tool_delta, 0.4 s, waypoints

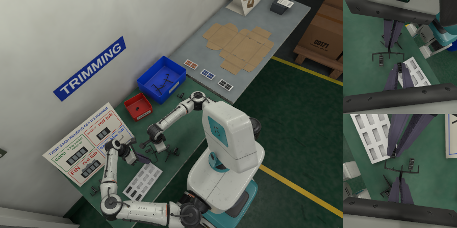R -123 1283 452, 0 100 0, -45 0 89, 6. L -191 1276 385, 55 84 -3, 46 -33 -83, 13. Base. Camera 2141, -4 88 47, 100 4 0

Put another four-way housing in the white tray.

R500500500500500500494 L427531489533503484487 B500500500
